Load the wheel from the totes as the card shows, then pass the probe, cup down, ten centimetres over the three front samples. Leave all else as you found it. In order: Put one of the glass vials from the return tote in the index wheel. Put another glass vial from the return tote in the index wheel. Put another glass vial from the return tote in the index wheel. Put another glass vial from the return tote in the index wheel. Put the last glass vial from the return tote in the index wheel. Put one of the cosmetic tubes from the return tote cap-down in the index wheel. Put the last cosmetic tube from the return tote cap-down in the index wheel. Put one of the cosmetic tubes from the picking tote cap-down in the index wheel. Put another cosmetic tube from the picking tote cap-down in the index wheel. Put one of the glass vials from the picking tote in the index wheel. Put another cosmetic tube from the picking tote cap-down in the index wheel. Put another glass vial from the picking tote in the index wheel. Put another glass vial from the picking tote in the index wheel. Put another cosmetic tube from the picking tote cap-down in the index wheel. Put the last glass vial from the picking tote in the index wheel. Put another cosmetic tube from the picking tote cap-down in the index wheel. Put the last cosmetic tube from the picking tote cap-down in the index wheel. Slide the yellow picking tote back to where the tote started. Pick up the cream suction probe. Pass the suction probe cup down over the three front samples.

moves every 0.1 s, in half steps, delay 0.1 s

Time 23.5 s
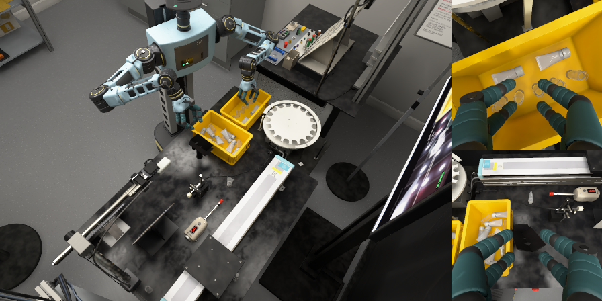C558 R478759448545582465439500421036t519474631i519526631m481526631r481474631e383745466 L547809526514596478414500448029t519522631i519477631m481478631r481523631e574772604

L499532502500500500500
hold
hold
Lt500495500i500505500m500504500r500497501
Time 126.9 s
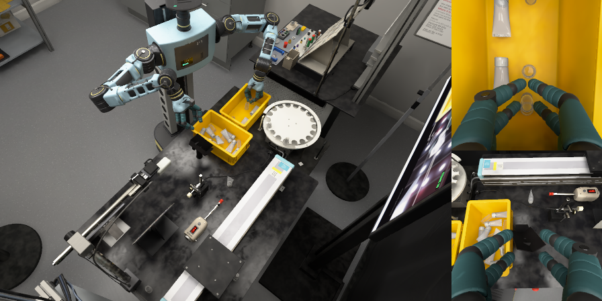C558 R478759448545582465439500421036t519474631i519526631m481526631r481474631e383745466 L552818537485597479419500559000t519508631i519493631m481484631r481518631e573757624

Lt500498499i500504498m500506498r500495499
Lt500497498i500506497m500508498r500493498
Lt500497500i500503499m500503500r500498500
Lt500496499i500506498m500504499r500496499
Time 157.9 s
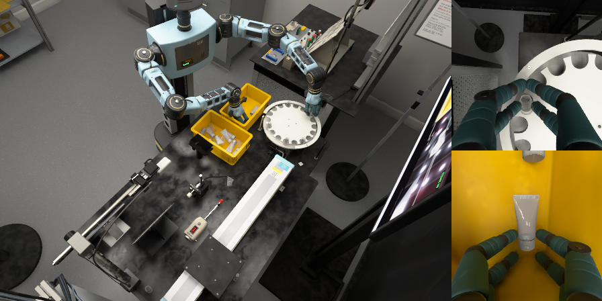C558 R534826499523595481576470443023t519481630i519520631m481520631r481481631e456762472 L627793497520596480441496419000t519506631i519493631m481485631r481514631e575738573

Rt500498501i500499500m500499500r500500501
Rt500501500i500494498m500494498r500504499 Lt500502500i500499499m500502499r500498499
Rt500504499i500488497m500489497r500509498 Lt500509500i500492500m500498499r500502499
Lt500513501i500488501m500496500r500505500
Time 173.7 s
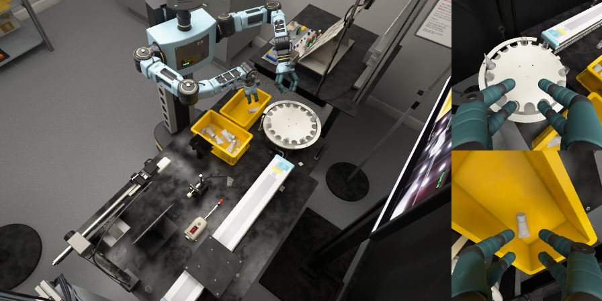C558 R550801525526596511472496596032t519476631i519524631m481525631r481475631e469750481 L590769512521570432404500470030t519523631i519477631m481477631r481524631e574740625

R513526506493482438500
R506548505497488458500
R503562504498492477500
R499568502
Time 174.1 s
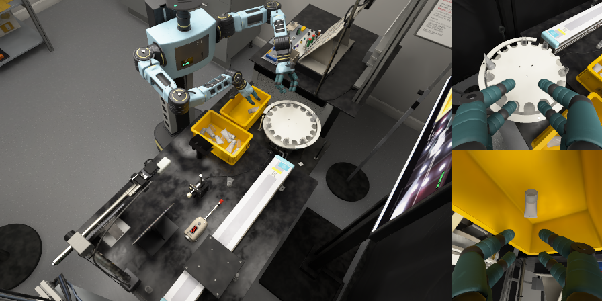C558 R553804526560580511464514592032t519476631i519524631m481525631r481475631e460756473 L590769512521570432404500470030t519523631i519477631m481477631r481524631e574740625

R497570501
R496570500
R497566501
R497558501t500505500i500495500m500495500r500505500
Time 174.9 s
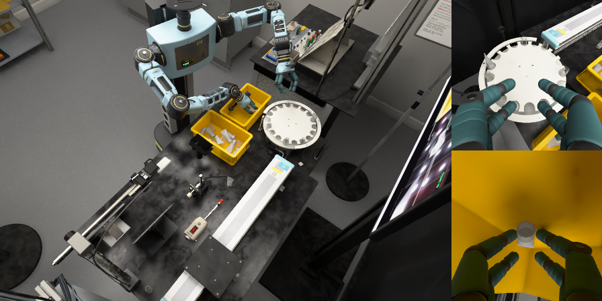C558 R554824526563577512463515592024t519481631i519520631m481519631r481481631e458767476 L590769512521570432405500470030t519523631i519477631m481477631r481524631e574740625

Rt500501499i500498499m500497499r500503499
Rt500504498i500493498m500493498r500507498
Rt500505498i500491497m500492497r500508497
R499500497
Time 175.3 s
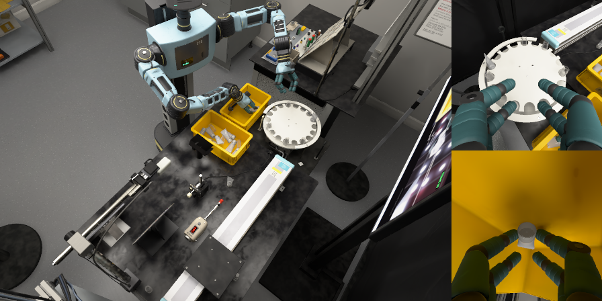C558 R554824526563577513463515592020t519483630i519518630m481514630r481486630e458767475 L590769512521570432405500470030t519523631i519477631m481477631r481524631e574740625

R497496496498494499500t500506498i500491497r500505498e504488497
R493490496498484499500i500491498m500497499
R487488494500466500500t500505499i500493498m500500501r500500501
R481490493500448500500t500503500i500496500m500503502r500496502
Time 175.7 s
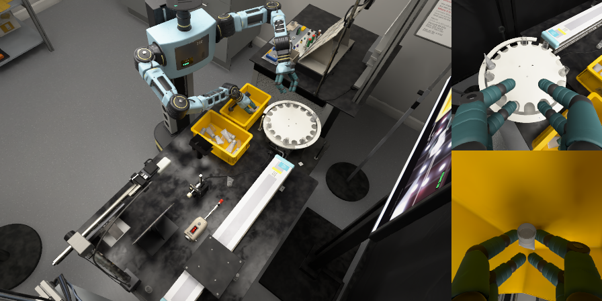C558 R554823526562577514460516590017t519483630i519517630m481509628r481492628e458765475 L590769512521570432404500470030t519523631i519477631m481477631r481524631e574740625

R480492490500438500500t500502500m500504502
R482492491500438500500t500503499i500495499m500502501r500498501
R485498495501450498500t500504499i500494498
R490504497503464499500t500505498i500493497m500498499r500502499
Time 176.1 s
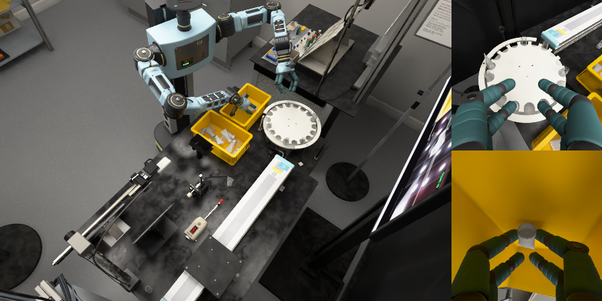C558 R550823525554577533433516573018t519483631i519517631m481511630r481489629e456759471 L590769512521570432404500470030t519523631i519477631m481477631r481524631e574740625

R492508498i500492497m500497498r500503498
R496504500t500503499i500495499m500499500r500501500
Rt500501500i500499500m500501501r500499501
Rt500499500i500501500m500503501r500497501
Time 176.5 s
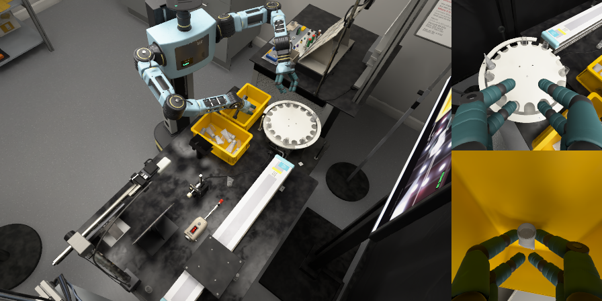C558 R549823525548577542422515561018t519483631i519517630m481509629r481490628e455761471 L590769512521570432405500470030t519523631i519477631m481477631r481524631e574740625

Rt500497500i500503500m500505501r500495501
Rt500495500i500505500m500506500r500494500
Rt500493500i500507500m500510501r500490501
Rt500495500i500504500m500509501r500491501
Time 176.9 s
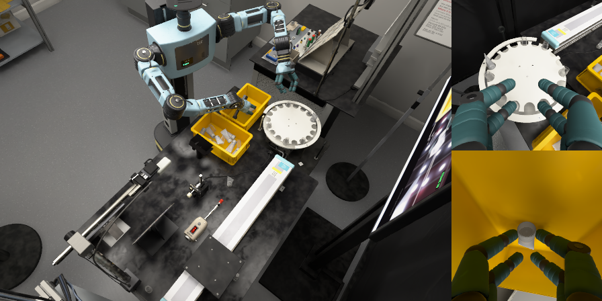C558 R549823525548577542423515561024t519480631i519520631m481514630r481486630e455761471 L590769512521570432405500470030t519523631i519477631m481477631r481524631e574740625

Rt500498500m500508501r500493501
Rr500496501
hold
R497494501r500498500
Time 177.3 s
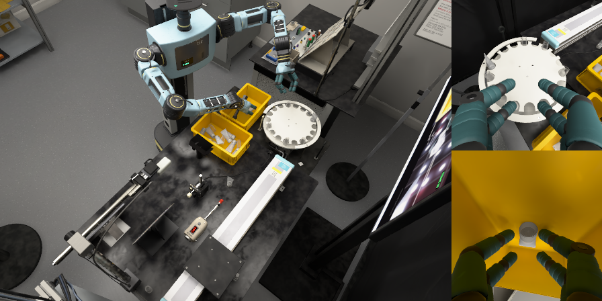C558 R549823525548577542423515561032t519476631i519524631m481523631r481477631e455761471 L590769512521570432404500470030t519523631i519477631m481477631r481524631e574740625

R498472499
R498442499498500499500r500499500
R496412498497500501500
R495398497493500505500e506434492
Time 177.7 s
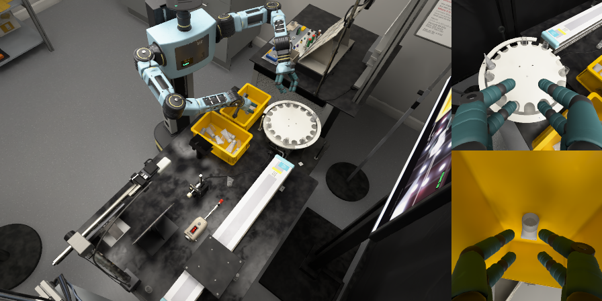C558 R549818525549577542423516561032t519476631i519524631m481524631r481476631e455759470 L590769512521570432404500470030t519523631i519477631m481477631r481524631e574740625

R494408495481504515500
R491430491466506528500
R485458486447510543500
R483478480433514554500
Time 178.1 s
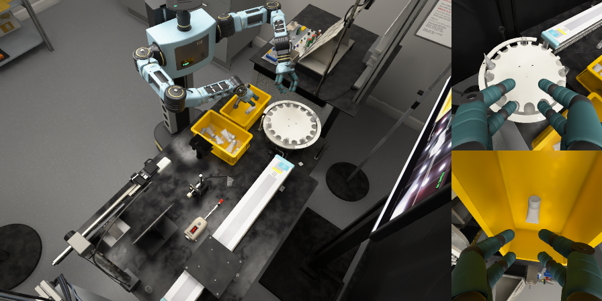C558 R548803522538589526422515561032t519476631i519524631m481524631r481476631e460743473 L590769512521570432405500470030t519523631i519477631m481477631r481524631e574740625

R483488480434514552500
R486494484445512542500e566450587
R489496490467506526500e540472558
Re519488530
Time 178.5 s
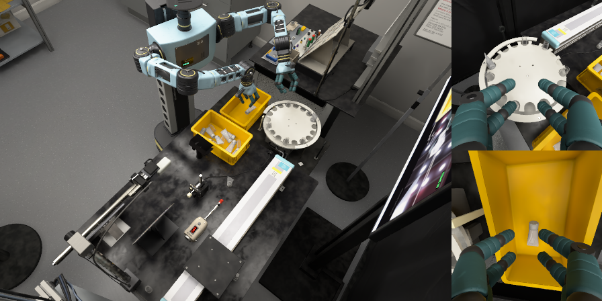C558 R545802519515599494423515561032t519476631i519524631m481524631r481476631e470734484 L590769512521570432405500470030t519523631i519477631m481477631r481524631e574740625

hold
R496498500
hold
R497502501
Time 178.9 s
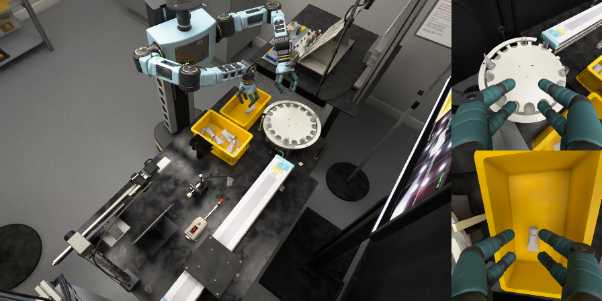C558 R545802518512599490422515561032t519476631i519524631m481524631r481476631e472732487 L590769511521570432404500470030t519523631i519477631m481477631r481524631e574740625

R496520503498504499500
R496542504497506501500
R493570505497506501500
R495588506499504502500
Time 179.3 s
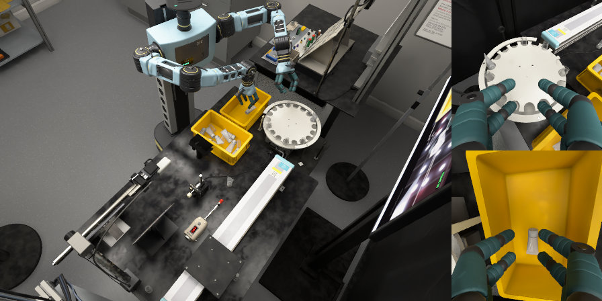C558 R545806519511599489424516563032t519476631i519524631m481524631r481476631e473734488 L590769512521570432405500470030t519523631i519477631m481477631r481524631e574740625

R494592504
R495582502500502500500e512540513
R495564502
R497548501
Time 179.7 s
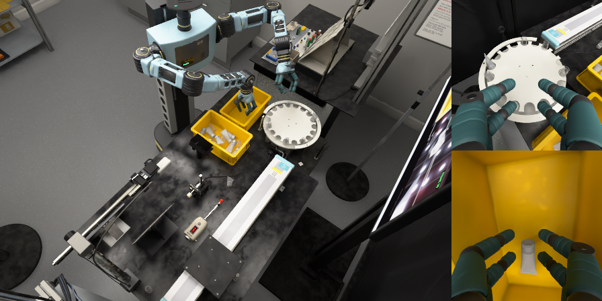C558 R544822519510599489425515564032t519476631i519524631m481524631r481476631e475742489 L590769512521570432405500470030t519523631i519477631m481477631r481524631e574740625

R497528501
hold
R497502501
Rt500505500i500495500m500496501r500505500
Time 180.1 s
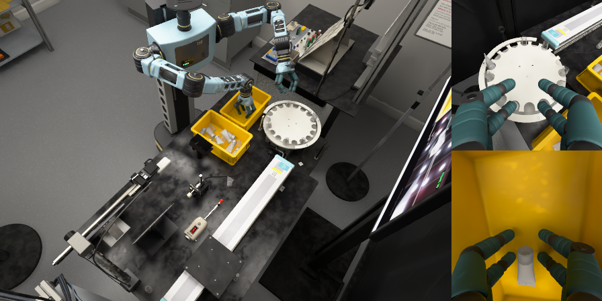C558 R544826520510599489425515564032t519476631i519524631m481523630r481476631e476745490 L590769512521570432405500470030t519523631i519477631m481477631r481524631e574740625

hold
hold
Rt500505500i500495500m500496500r500505500
Ri500496500m500495500r500505500
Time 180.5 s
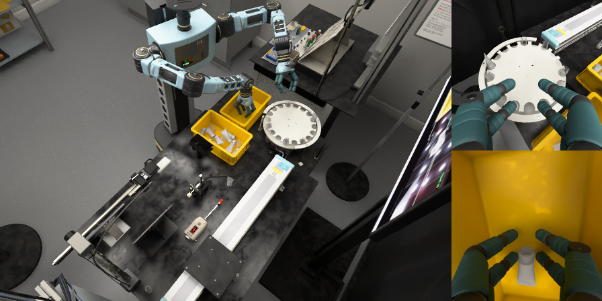C558 R544826520510599489425515564022t519481631i519519631m481521631r481480631e476745490 L590769512521570432405500470030t519523631i519477631m481477631r481524631e574740625

Rt500501500i500499500m500498500r500502500
Rt500503499i500495498m500494498r500505498
Rt500505498i500491497m500490497r500510497
Ri500491497r500510497
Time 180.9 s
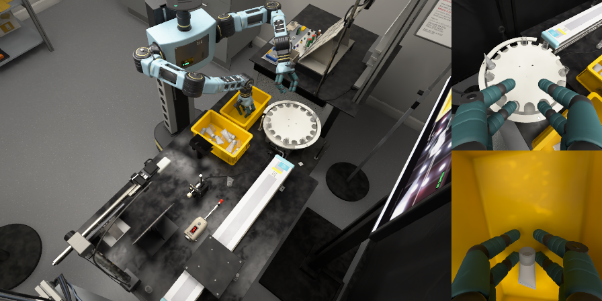C558 R544826520511599489425515564015t519484630i519515630m481518630r481483631e476745490 L590769512521570432405500470030t519523631i519477631m481477631r481524631e574740625

Rt500504499
Rr500509497
hold
Rt500496502i500507503m500498501r500501500
hold
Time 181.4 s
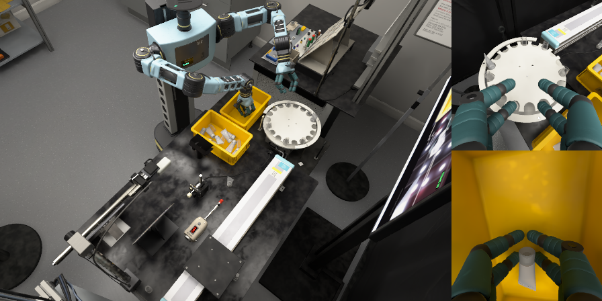C558 R544827520511599489425515564002t519489629i519508628m481517630r481484631e476745490 L590769512521570432404500470030t519523631i519477631m481477631r481524631e574740625

Rr500502500
hold
R498498499t500499500m500498500r500504499 L496498498501500503500
R498476499m500497500r500505499 L490492488499494511500
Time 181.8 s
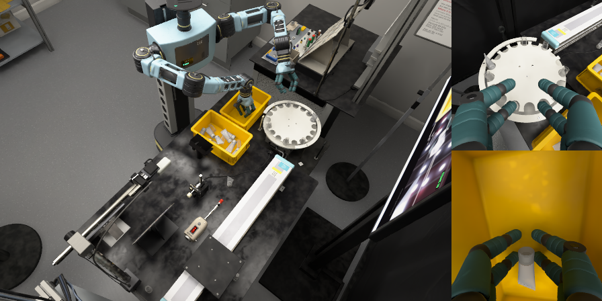C558 R544826520511599489425515564013t519485631i519514631m481516631r481482632e476745490 L590769512521570432405500470030t519523631i519477631m481477631r481524631e574740624

R498450499 L481484475498488521500
R497418501r500505499 L471474461497480532500
R496398498501500498500m500496499r500506499e489446490 L467470454498478539500
R498388490506502496500m500495499 L470472458498478535500
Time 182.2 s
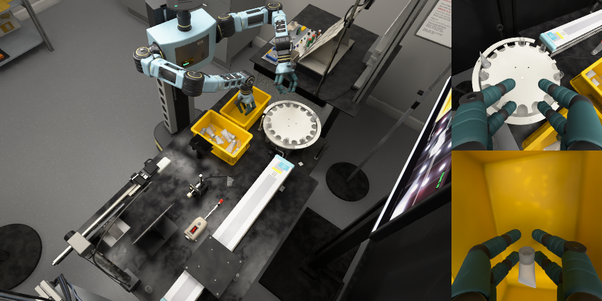C558 R544817519511599489425516564014t519485631i519515631m481517632r481483632e474739489 L587767507516573433408487463030t519523631i519477631m481477631r481524631e576738618

R502390479515506492500r500506498 L473476464499482529500t500501500i500498500m500498500r500501500
R509400455531514482500m500495498 L472474461500480531500e507476454
R515412429548522471500m500494498r500506498 L467470454501476538500i500499500e506470447
R520418403567528460500 L463468445501472543500t500501500
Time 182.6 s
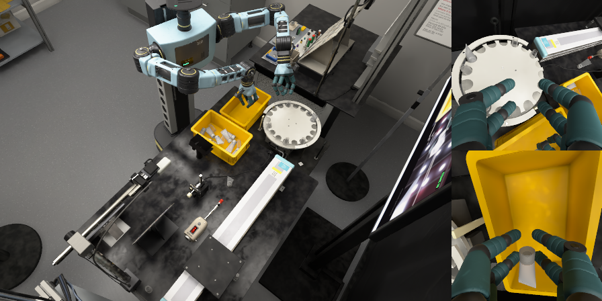C558 R545801517515599496428514568014t519485631i519515631m481517632r481484632e469733483 L583763501511575434416471454032t519524631i519476631m481476631r481524631e577735612

R523422384580532453500r500506497 L463468445501472543500
R524422378583534450500m500493497r500507497 L469474455502476537500
R524428382581536451500e407578444 L474480467502482528500
R520442403565530459500 L474492476501486521500
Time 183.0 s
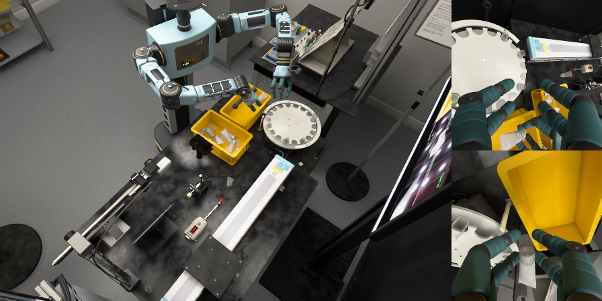C558 R550786499542585532443497582014t519485631i519515631m481517632r481484631e452741467 L577758492502577436435453441033t519525631i519475631m481475631r481525631e578730602

R514458427550524467500m500493497 L470504480501490516500
R508476457530514479500m500492497r500508497 L467518486502492510500
L468526488
L478522495
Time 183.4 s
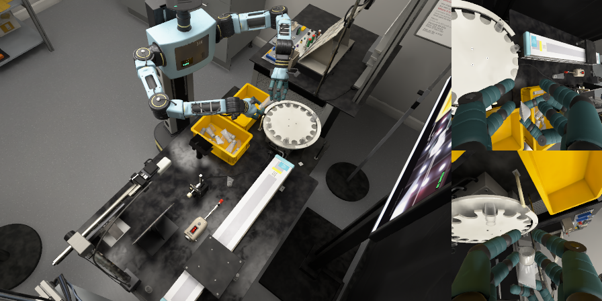C558 R553777486563561548453480586014t519485631i519515631m481516631r481483631e442751462 L572758488498578437445447436033t519525631i519475631m481475631r481525631e578729597

hold
Rr500509497
Rm500491497
hold
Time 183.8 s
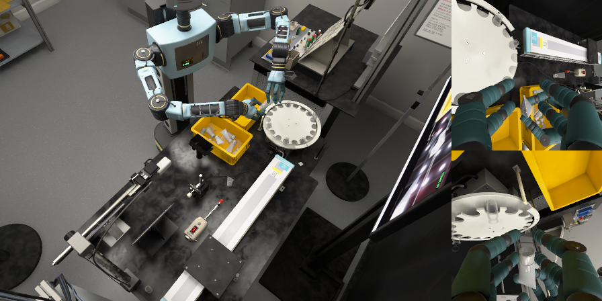C558 R554777485564559549454479586014t519485631i519515631m481516631r481483631e442752462 L570761487498578437446447435033t519525631i519475631m481475631r481525631e578730597

hold
Rr500510497
R497498501 L496502500502496501500
Rm500490497 L491508500507490504500
L487514498513484506500
L483520498514484507500e496486473
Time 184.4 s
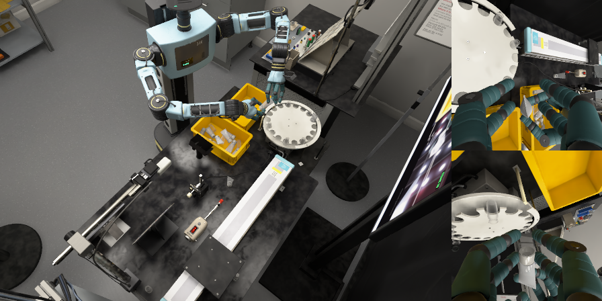C558 R554777485564559549454479586014t519485631i519515631m481516631r481484631e442752462 L569762487499579438448447433033t519525631i519475631m481475631r481525631e578729596

Rr500511496 L479522496511486505500
Rm500490497 L477524497
Rm500489497 L479520498
Rr500512496 L487512500
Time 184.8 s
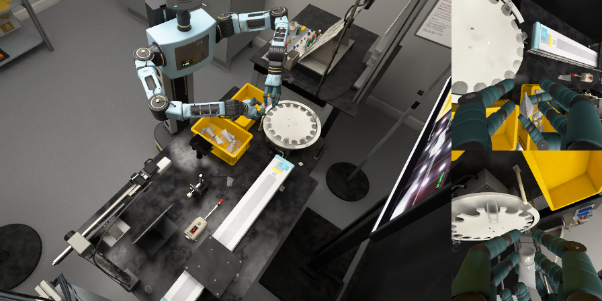C558 R554777485564559549454479586014t519485631i519515631m481516631r481483631e442751462 L567766486501583444456450426033t519525631i519475631m481475631r481525631e577728593

Rm500489497
L497500501
Lt500495500i500505500m500505500r500494500
Rr500512496
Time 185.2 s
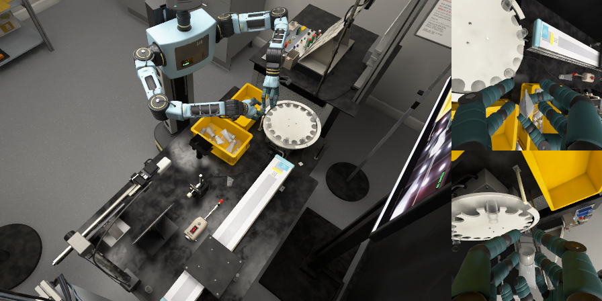C558 R554777485564559549454479586014t519485631i519515631m481516632r481484631e442751462 L565767486501583444456450425033t519525631i519475631m481475631r481525631e577728592

Rm500488496 Lt500495500i500505500m500505500r500494500
Rr500513496 Lt500495500i500505500m500505500r500494500
Lt500496500i500505500m500505500
Rr500513495 Lt500497499i500505499m500505499r500494498
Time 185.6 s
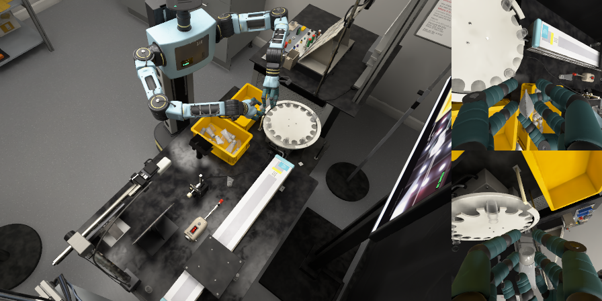C558 R554777485564559549454479586014t519485631i519515631m481516632r481484632e442751462 L565767486501583444456450426020t519518631i519481631m481481631r481518632e577728592

Lt500495498i500508497m500509497r500490496
Rm500488495 Li500507497m500509496r500490496
Rm500487495r500513495
Lm500509497
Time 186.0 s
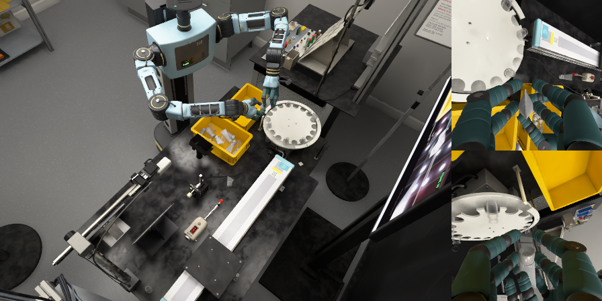C558 R554777485564559549454479586014t519485631i519515631m481516632r481484632e442751462 L565767486501583444456450426008t519513629i519489629m481482631r481516631e577728592

Rr500514495
hold
Rr500514494
Rm500487494
Rm500486494
hold
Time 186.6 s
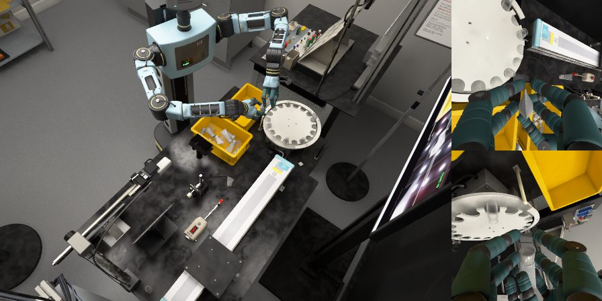C558 R554777485564559549454479586014t519485631i519515631m481516632r481484631e442751462 L565767486501583444456450426006t519513629i519490628m481482631r481516631e577728592

L499498502
Rr500514494
hold
Rm500485494
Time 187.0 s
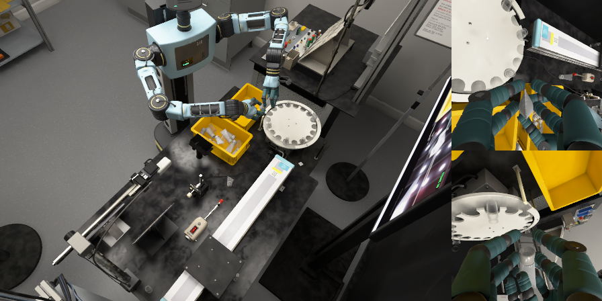C558 R554777485564559549454479586014t519485631i519515631m481516631r481484631e442751462 L565767486501583444456450426006t519513629i519490628m481482631r481516631e577728592

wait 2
Rt500491500i500510500m500495495r500505495
Rm500496495r500503495
Ri500508500m500498496r500502496
Rm500499498r500501498
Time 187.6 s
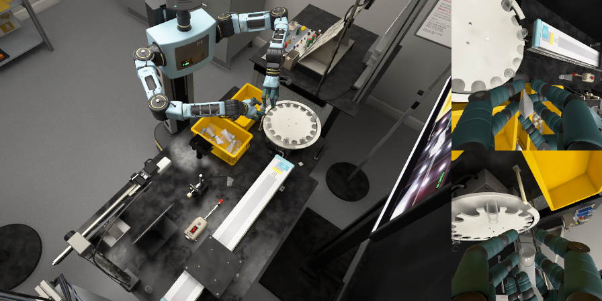C558 R554777485564559549454479586026t519479631i519521631m481517629r481483629e442751462 L565767486501583444456450426006t519513629i519490628m481482631r481517631e577728592

Rm500500499r500500499
Rm500501500r500499500
Rm500502501r500498501
Rm500503501r500497501
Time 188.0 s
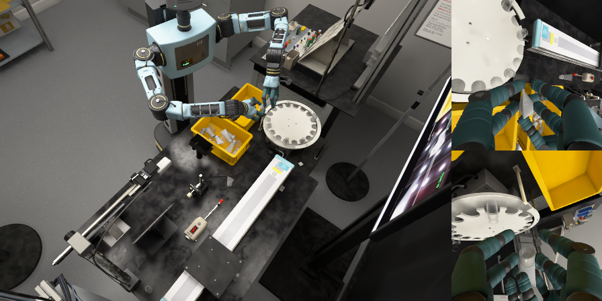C558 R554777485564559549454479586032t519476631i519524631m481518628r481482628e442751462 L565767486501583444456450426006t519513629i519490628m481482631r481517631e577728592

Rm500504502r500495502
Rm500505502r500495502
Rr500496502
hold
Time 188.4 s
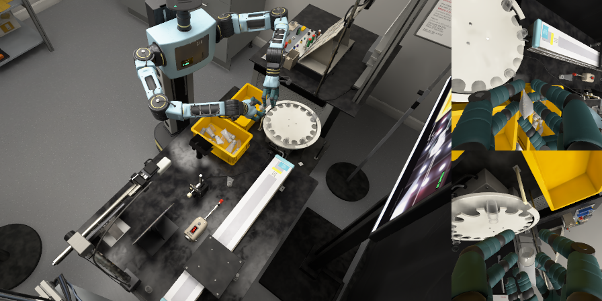C558 R554777485564559549454479586032t519476631i519524631m481522630r481478630e442751462 L565767486501583444456450426006t519513629i519490628m481482631r481517631e577728592

hold
hold
R487492494 L507492499501500498500
R472480484499502502500 L521480497500500496500
R453472474501508507500 L541480480503500486500
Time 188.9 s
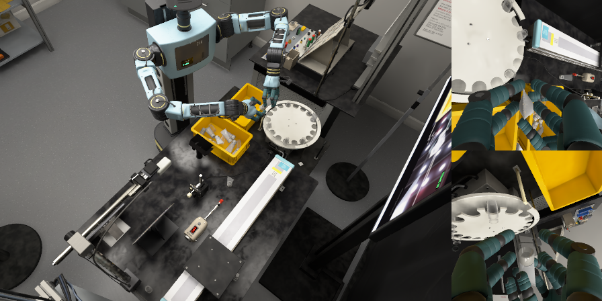C558 R552776484564559549454479586032t519476631i519524631m481524631r481476631e440751462 L567766486501583444455451425006t519513629i519490628m481482631r481517631e577728592

R441476470501518516500 L556492456507500472500
R440486477503526521500 L572512429512500454500e479480409
R450500484502526523500 L587526403514500440500e464478384
R454510490503532526500e463462493 L599536388516500432500
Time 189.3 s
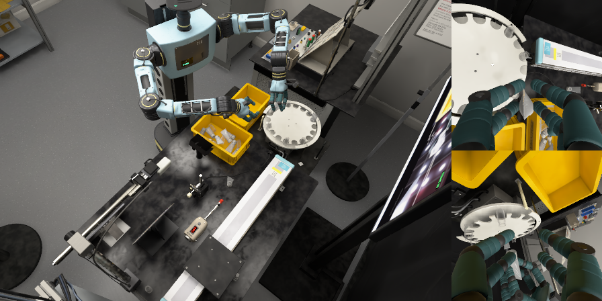C558 R543773479564565541468474591032t519476631i519524631m481524631r481476631e432746459 L580767475519584449446466423006t519513629i519490628m481482631r481517631e574725580

R448518492504540533500 L603538384516500428500
R444520492505546534500 L593544395514500433500
R449518495504542529500 L574554416510500445500
R454516495503540526500 L548566446506500461500
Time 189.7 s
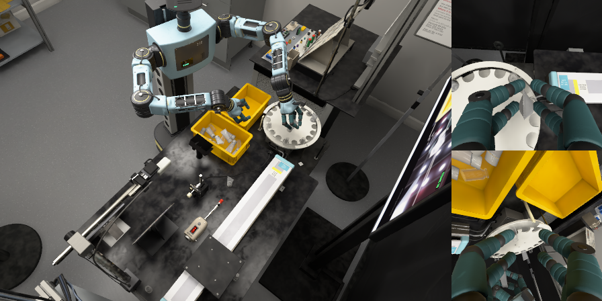C558 R535776478560575529494468595032t519476631i519524631m481524631r481476631e426741458 L596774458547577457438494422006t519513629i519490628m481482631r481517631e567726561

R453518496500544527500 L526570471503500477500
R449520495500548527500 L513558488e484530474
R449522495498550526500 L504534497498500495500
R451520495500548522500
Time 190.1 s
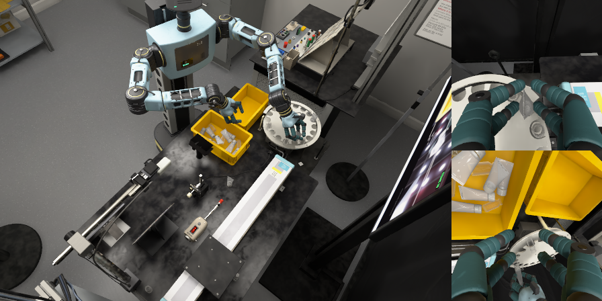C558 R527780476553583514524469592032t519476631i519524631m481524631r481476631e422736458 L601785452557571459438504422006t519513629i519490628m481482631r481517631e561734551

R455518495499544520500e491474504
R451520495497550519500
R437528493494564521500
R432530493492572521500
